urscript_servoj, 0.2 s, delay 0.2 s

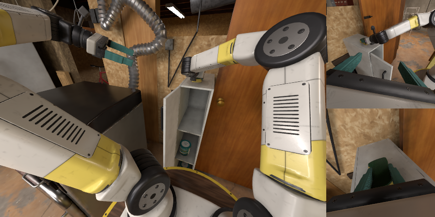R joints -16 33 30 89 82 -56 98, 765 108 1225, 91 -13 -40, -14 -99 0, 46. L joints -33 -31 -64 93 32 88 82, 365 363 1380, 57 -72 -38, -82 -53 -23, 110. Camera -54 37 1426, 80 33 -51, 38 -92 0
servoj([-0.2751, 0.5761, 0.5279, 1.5473, 1.4281, -0.9750, 1.7177]) # right
rq_move(148) # right
servoj([-0.5682, -0.5362, -1.1139, 1.6157, 0.5527, 1.5426, 1.4313]) # left
rq_move(0) # left

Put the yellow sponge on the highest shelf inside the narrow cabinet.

servoj([-0.2376, 0.5428, 0.5217, 1.5937, 1.4232, -0.9407, 1.7283]) # right
rq_move(152) # right
